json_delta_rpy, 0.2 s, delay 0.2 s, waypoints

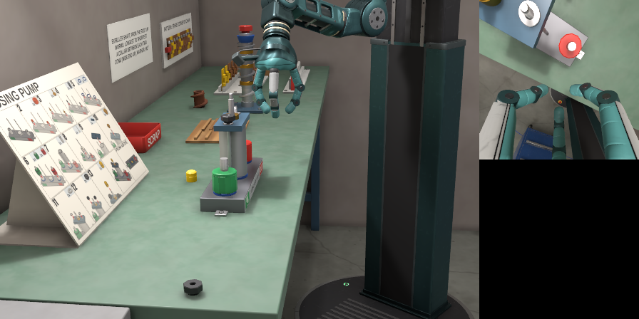R 428 -30 152, 0 0 -100, -82 -57 0, 41, tips 0 -29 153, 25 14 152, -25 14 152. Base. Camera 1506 941 477, -67 -68 -29, -71 71 -3

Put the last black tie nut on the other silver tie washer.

{"arm": {"position": {"x": -0.2, "y": 0.0, "z": 0.1}, "rotation": {"roll": 0.3, "pitch": 0.0, "yaw": 0.2}, "thumb": {"thumb_x": 0.0, "thumb_y": -0.3, "thumb_z": 0.1}, "index": {"index_x": 0.2, "index_y": -0.1, "index_z": 0.0}, "middle": {"middle_x": -0.4, "middle_y": 0.1, "middle_z": 0.1}}, "base": {"forward": 0.0, "left": 0.0, "turn_left": 13.0}}
